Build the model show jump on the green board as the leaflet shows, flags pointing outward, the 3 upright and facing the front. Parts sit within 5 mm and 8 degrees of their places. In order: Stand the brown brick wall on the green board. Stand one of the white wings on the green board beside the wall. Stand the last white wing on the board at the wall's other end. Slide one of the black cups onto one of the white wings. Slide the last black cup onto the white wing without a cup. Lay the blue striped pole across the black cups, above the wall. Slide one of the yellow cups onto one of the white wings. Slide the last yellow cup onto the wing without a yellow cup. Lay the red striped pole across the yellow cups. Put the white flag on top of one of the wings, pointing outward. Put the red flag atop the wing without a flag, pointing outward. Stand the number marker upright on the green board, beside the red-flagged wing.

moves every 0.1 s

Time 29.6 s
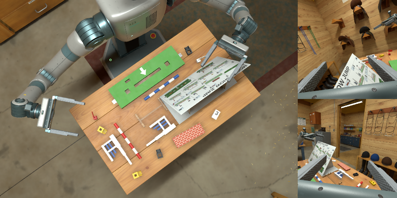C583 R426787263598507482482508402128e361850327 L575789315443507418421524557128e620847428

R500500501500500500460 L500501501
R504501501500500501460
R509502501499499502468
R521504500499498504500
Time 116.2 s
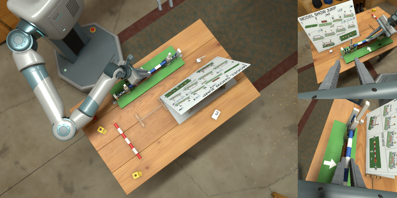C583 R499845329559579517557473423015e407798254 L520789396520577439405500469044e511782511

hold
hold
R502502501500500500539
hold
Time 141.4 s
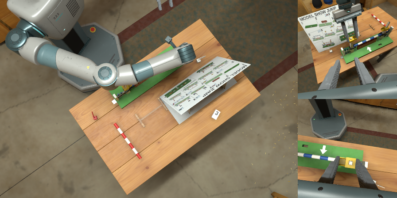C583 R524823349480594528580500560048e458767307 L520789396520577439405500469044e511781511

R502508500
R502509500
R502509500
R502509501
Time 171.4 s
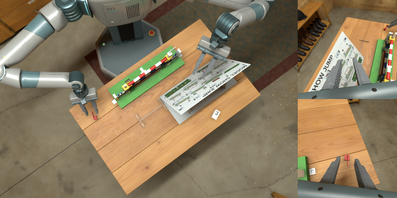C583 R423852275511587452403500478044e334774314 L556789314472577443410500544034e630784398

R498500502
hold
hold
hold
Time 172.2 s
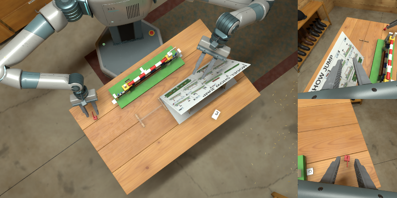C583 R424857274513587452404500473044e333775315 L556789314472577443410500544034e630784398

R503529489
R503528490500497500500e506509493
R503523491e507507493
R502518493500499500500e506503494
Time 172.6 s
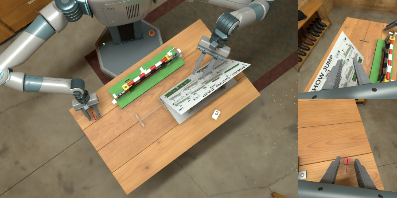C583 R425866270515587452405500470044e335779314 L556789314472577443410500544034e630784398

R501511497
hold
hold
hold
hold
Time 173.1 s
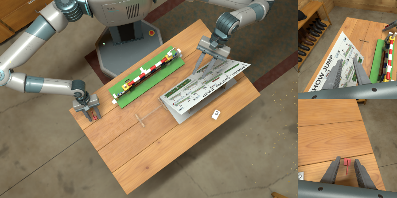C583 R425868269516587452405500469044e335780313 L556789314472577443410500544034e630784398

R500500501500500500460
R500500501500500500460
R500500501500500500463
hold
R500498501
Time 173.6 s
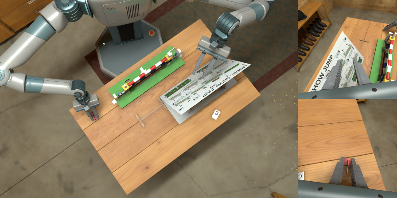C583 R425867269516587453405500469019e335780313 L556789314472577443410500544034e630784398

R500492501
R503481503500497500500
R507468506499492500500
R515457511500484500500
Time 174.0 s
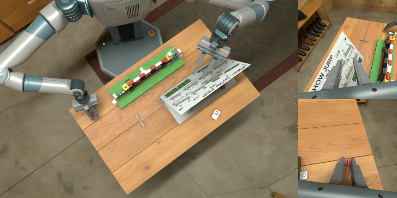C583 R425864270516587453405500468019e334778314 L556789314472577443410500544034e630784398

R524450518500474500500e492471510
R532446524500466500500e495466509
R538446529500459500500e496465508
R540448532500456500500e500467505
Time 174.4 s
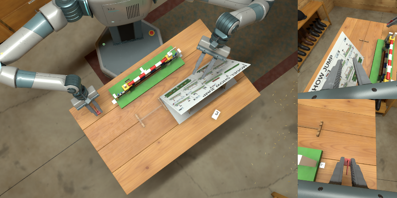C583 R435844277532587461423499436019e332768317 L556789314472577443410500544034e629784398

R542450534501453500500e505470500
R543451535501452499500e512471495
R543453536501451499500
R542456538500450499500
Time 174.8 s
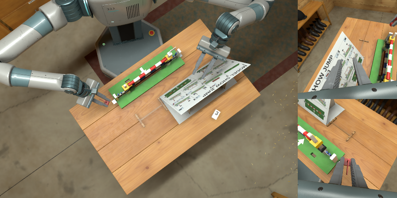C583 R447830286546587481461500408019e335758316 L556789314472577443410500544034e629785398

R542458538500449499500
R540462538500450499500
R537467536501452500500e543486470
R532478533501457500500
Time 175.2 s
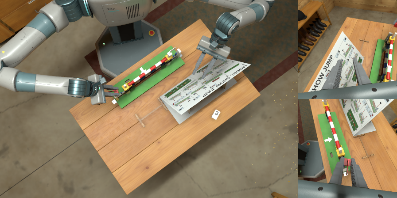C583 R463814300548587512525500403019e347753308 L556789314472577443410500544034e629784398

R527490528500464500500
R519502521500474499500
R511508514500484499500
R504509507500492499500
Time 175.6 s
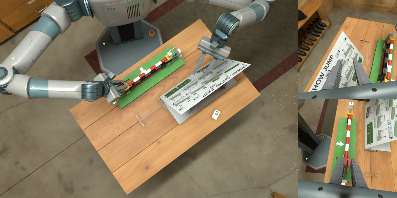C583 R470812308541587528557500418019e358753300 L556789314472577443410500544034e630784398

hold
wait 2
R500501501
hold
hold
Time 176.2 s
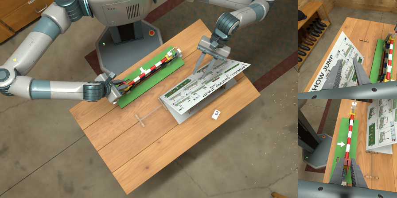C583 R471814308541587529559500419019e359754300 L556789314472577443410500544034e630784398

R499503501500499500500
R499506501
R499508500500499501500
R499508500
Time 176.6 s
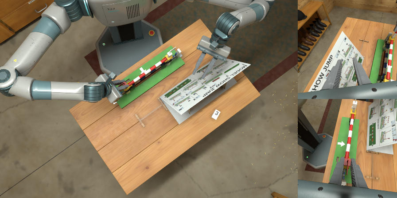C583 R471815308540587530560500420019e359754299 L556789314472577443410500544034e630784398

R499507501
R499507501
R499507502
R499507501
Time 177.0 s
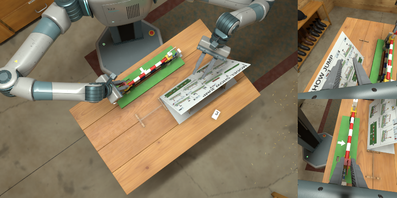C583 R471818308539587530560501420019e360755299 L556789314472577443410500544034e630784398

R499507501
R499507501
R499507501
R499507501
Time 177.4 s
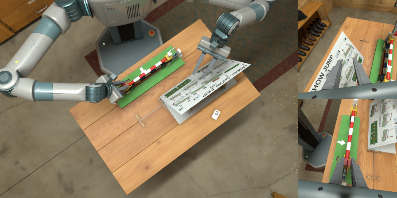C583 R471820308539587530560500420019e360757299 L556789314472577443410500544034e629784398

hold
hold
R499502501
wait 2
R499502501500500500535
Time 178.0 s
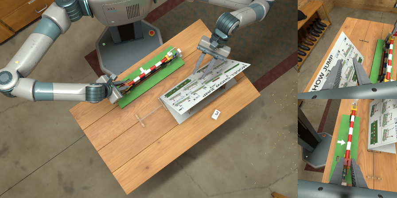C583 R471820308540587530560500420019e360757298 L556789314472577443410500544034e630784398

hold
hold
hold
R499499500e500494501
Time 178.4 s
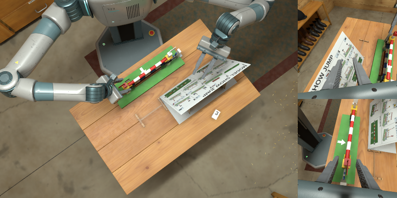C583 R471821308540587530560500420054e360757298 L556789314472577443410500544034e629784398

R497494499e499493502
R493487495500501500500
R485479487501503499500
R477479477501506498500
